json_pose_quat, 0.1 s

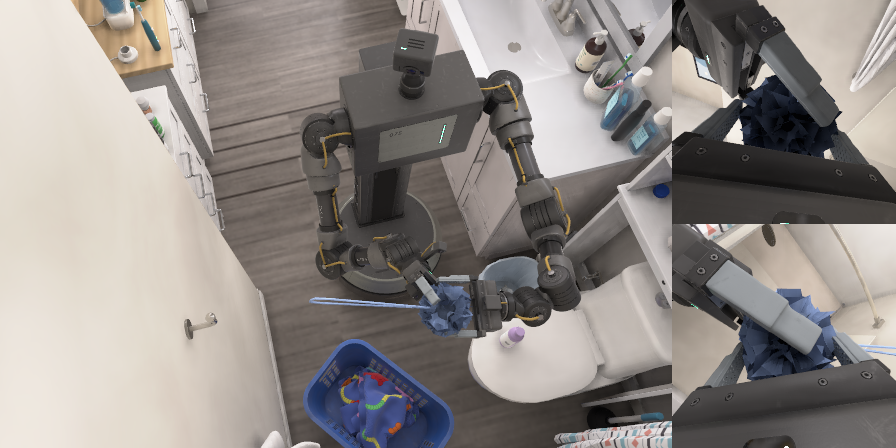R 633 -95 1385, 87 17 46, -34 -47 81, 103. L 627 -93 1388, -19 -96 22, 98 -20 -3, 110. Camera 854 -358 2559, -38 6 -92, 24 97 -4
{"right": {"position": [0.633, -0.095, 1.385], "rotation": [0.400, 0.404, 0.324, 0.756], "gripper": 0.103}, "left": {"position": [0.627, -0.093, 1.388], "rotation": [0.487, 0.475, 0.405, -0.610], "gripper": 0.110}}

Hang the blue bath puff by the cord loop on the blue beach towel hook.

{"right": {"position": [0.632, -0.092, 1.384], "rotation": [0.395, 0.403, 0.328, 0.758], "gripper": 0.093}, "left": {"position": [0.625, -0.096, 1.390], "rotation": [0.487, 0.476, 0.402, -0.611]}}
